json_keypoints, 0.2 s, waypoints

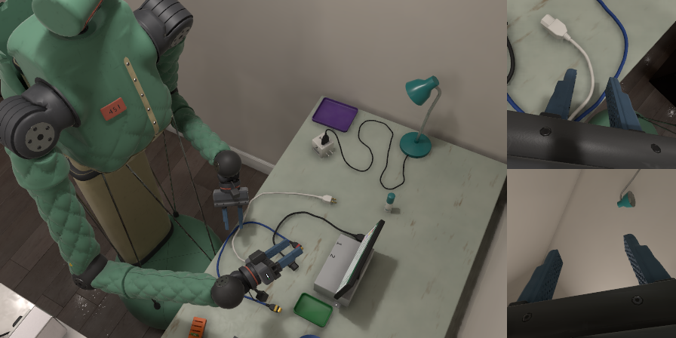R 685 30 322, 27 96 4, -71 23 -66, 72. L 424 67 107, 45 -47 -76, -73 -68 -1, 35. Camera 1088 -504 1663, -40 41 -82, 77 63 -6
{"right": {"points": [653.0, -85.1, 316.8, 718.0, 20.1, 352.2, 652.3, 40.8, 291.2]}, "left": {"points": [370.6, 123.3, 198.6, 403.8, 48.0, 107.1, 444.2, 85.3, 107.6]}}

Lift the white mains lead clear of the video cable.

{"right": {"points": [652.7, -81.3, 316.8, 696.8, 29.1, 365.7, 672.6, 39.4, 277.5]}, "left": {"points": [379.3, 98.5, 151.4, 412.8, 24.6, 59.3, 451.2, 59.7, 59.7]}}
